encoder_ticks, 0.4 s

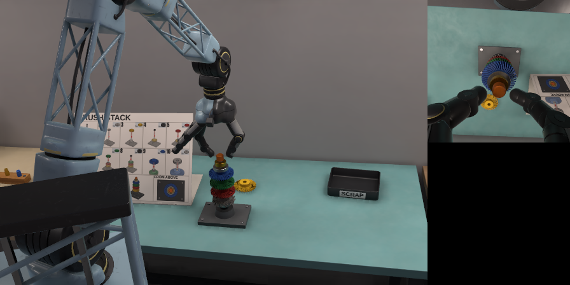R joints 40 24 0 111 0 44 -107, 524 -389 237, 1 -1 -100, 40 92 0, 34, tips 0 -30 176, 30 125 157, 0 27 178, -30 125 157. Torso joints 553. Camera -808 -191 975, 88 -12 -47, -18 -98 -8
2501,2326,2045,3306,2053,2552,834,34,0,-30,176,30,125,157,0,27,178,-30,125,157,553

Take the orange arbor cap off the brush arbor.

2501,2330,2045,3308,2052,2545,834,17,0,-22,176,30,126,157,0,17,178,-30,126,157,553
